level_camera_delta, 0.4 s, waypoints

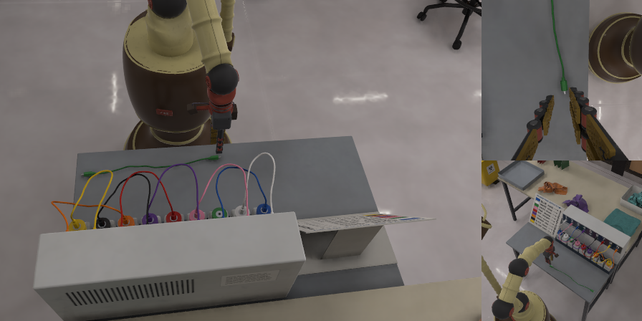R 19 1094 815, 0 100 -1, -14 1 99, 27. Base. Camera 1904, 7 82 57, 100 -8 0

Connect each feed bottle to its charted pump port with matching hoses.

R478569500501492501500 B500500500
